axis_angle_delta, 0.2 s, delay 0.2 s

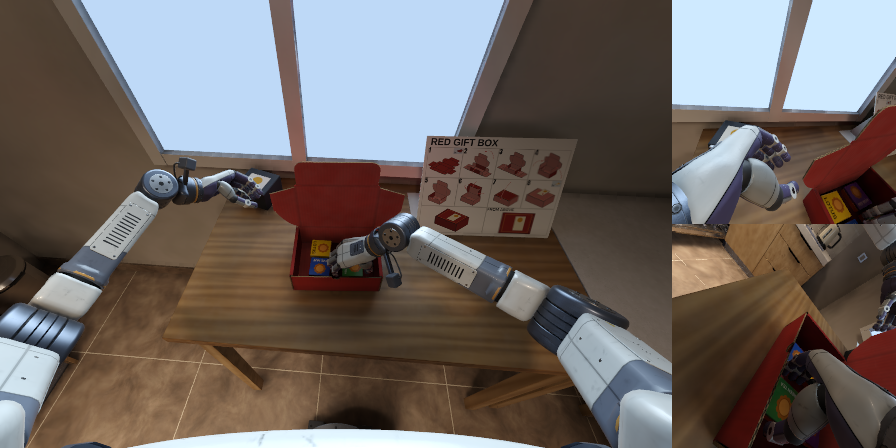R 523 -44 35, 17 -5 -98, 1 100 -5, 69, tips 15 5 124, 21 89 126, 4 89 125, -12 89 122, -27 91 108. L 654 216 188, -6 -76 -64, -100 8 0, 28, tips 15 -25 125, 21 -69 125, 4 -68 125, -12 -69 122, -28 -71 109. Base. Head 0 50. Camera 127 0 708, 64 0 -77, 0 -100 0

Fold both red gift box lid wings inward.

right position: -0.9 -0.8 8.0; rotation: -0.70 0.62 -0.35 0.1; thumb: 0.0 0.0 0.0; index: 0.0 0.1 0.0; middle: 0.0 0.1 0.0; ring: 0.0 0.0 0.0; little: 0.0 0.0 0.0
left position: 0.0 0.0 0.0; thumb: 0.0 0.0 -0.1; index: 0.0 0.0 0.0; middle: 0.0 0.0 0.0; ring: 0.0 0.0 0.0; little: 0.0 0.0 0.0
base: 0.0 0.0 0.0
